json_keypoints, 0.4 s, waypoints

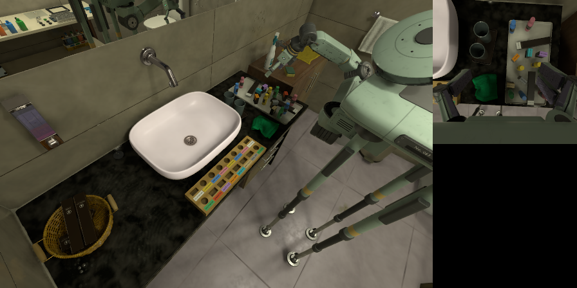R 637 -65 292, 41 9 -91, 21 -98 0, 120. Base. Camera 101 816 864, 44 -44 -78, -63 -77 7
{"arm": {"points": [587.4, -75.0, 400.7, 621.9, 3.5, 291.6, 651.6, -132.8, 292.0]}, "base": [0.0, 0.0, 0.000]}

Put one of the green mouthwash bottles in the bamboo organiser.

{"arm": {"points": [587.3, -76.1, 400.0, 621.8, 2.5, 291.0, 651.4, -133.8, 291.3]}, "base": [12.9, -49.0, -0.027]}
